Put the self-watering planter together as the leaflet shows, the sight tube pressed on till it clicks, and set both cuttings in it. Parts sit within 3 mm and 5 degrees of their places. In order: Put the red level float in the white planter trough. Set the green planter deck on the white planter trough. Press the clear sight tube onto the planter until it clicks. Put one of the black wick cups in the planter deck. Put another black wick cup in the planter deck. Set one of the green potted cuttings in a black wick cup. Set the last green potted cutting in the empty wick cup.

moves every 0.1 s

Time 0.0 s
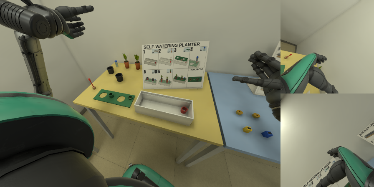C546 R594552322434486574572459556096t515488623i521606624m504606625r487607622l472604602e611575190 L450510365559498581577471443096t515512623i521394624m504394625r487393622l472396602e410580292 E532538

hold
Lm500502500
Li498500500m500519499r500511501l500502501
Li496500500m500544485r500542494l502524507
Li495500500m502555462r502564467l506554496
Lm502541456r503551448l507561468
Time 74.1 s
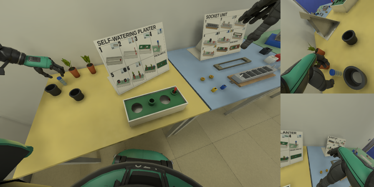C554 R581531325485594531536476590096t515488623i521606624m504606625r487607622l472604602e629543240 L378597354493598519406500466046t515484624i524423625m506423625r490460566l479461560e387556263 E505546

L501515499t500496500i500502500m500502500r500500499
L501514500t501484497i499507499m500507498r500500497l500499498
L500513500t500498500i500501500m500502500r500500499l500499500
L500508499t500503501m500499501r500500501l500500501
hold
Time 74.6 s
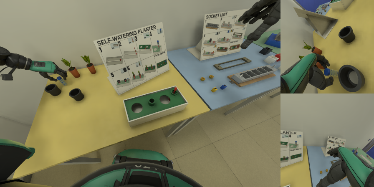C554 R581531325485594531536476590096t515488623i521606624m504606625r487607622l472604602e629543240 L378605354493598519406500466038t515479624i523426625m506426625r490460566l479461560e387559263 E505546

Lr500500501
hold
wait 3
L500500501
hold
hold
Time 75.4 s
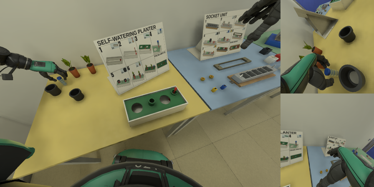C554 R581531325485594531536476590096t515488623i521606624m504606625r487607622l472604602e629543240 L378604354493598519406500466040t515481625i523426625m506425626r490460566l479461560e388559263 E505546

hold
Lt500494500i500504501m500506500
hold
Lt500494500i500505500m500506500
Lt500495500i500507500m500506500
Lt500495500i500507500m500506500
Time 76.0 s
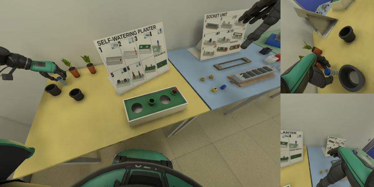C554 R581531325485594531536476590096t515488623i521606624m504606625r487607622l472604602e629543240 L378605354493598519406500466025t516473625i524433626m506434626r490460566l479461560e388559263 E505546

Lt499495500i500506500m500506500
Lt499495500i500507500m500506500
Lt500500499i500507500m500506500
Lt501496499i500503499m500502499l500500499
Lt501489497i499503498m500503498r500500498l500500498
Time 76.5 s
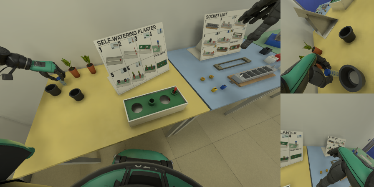C554 R581531325485594531536476590096t515488623i521606624m504606625r487607622l472604602e629543240 L378605354493598519406500466018t515472625i524439626m506439626r490460566l479461560e387559263 E505546

Lt502482495i499504498m500504497r500500497l501500497
Li499506498m500506497r500500497
L501491499i499508498m499507497r500500497l501499497
L502478499i499509497m499508497r500500497
L511468498500501500500t501486496r500500497l500500498
